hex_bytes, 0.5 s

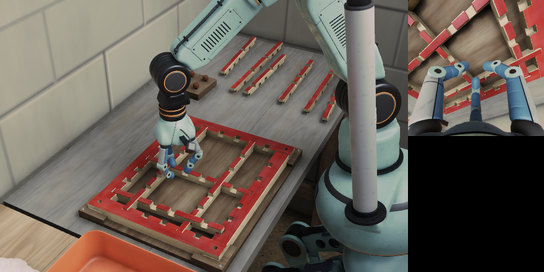R -66 805 1008, 3 100 -1, -100 3 7, 31, tips 0 -23 147, 20 12 146, -21 12 146. Base. Camera 889, 0 58 82, 100 0 0

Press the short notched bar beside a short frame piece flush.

9FF6D980A81F7DB363C6E800800800800800800800800800800800800
